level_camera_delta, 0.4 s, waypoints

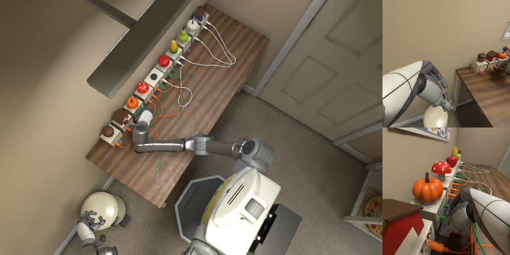R -214 1481 516, -43 85 30, 57 0 82, 0, tips 18 39 122, 19 60 123, 7 49 68, -11 47 60. L -345 1311 -26, 30 84 46, 84 0 -54, 5, tips 17 -36 122, 18 -66 124, 7 -47 80, -11 -44 72. Base. Camera 1513, 5 96 29, 100 -6 0

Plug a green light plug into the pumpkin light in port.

R500501501500500500503t500497500i500503500m500500499r500500500 L500500500500500500499t500500500i500501500m500500500r500500500 B500501500
